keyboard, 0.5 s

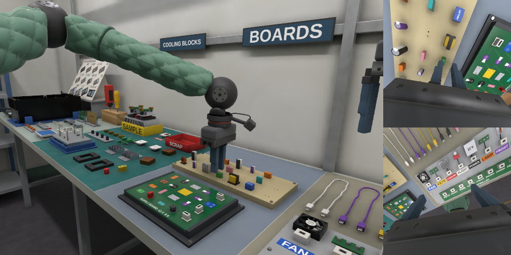R 296 77 308, 0 100 0, 49 0 -87, 110. L 78 267 645, -1 100 -1, -63 -1 -77, 21. Camera 308, 0 23 97, 100 -1 0

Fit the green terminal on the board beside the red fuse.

L> d6 f3 w4 e3
